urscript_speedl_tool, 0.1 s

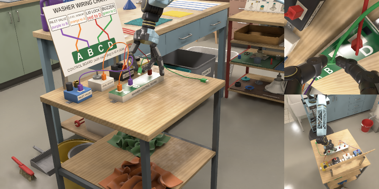R -34 539 1484, -24 93 -29, 97 25 -1, 12, tips 0 -19 176, 30 103 173, 0 16 178, -30 96 175. Base. Camera 619, -2 41 91, 100 5 0

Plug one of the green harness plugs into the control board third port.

speedl(in_tool([-0.024, -0.010, -0.026, -0.13, 0.62, -0.72]), a=5)
rq_move(254)
set_thumb([0.000, 0.000, 0.000])
set_index([0.000, 0.000, 0.000])
set_middle([0.000, 0.000, 0.000])
set_ring([0.000, -0.017, 0.004])
set_base([0.000, 0.000, 0.00])
